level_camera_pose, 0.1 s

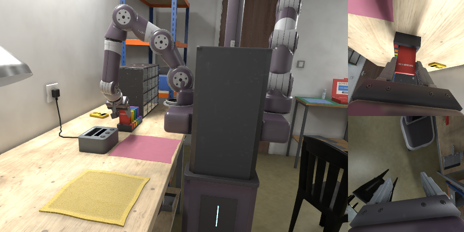R 504 281 1149, -3 100 -9, -95 0 30, 76. L -238 316 1139, 10 71 70, -99 0 15, 51. Base. Camera 562, 1 27 96, 100 -4 0
R626570537497600491405500530076 L441579535510571570401500515051 B500500500

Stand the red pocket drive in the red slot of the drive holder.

L441579534510572569401499515041
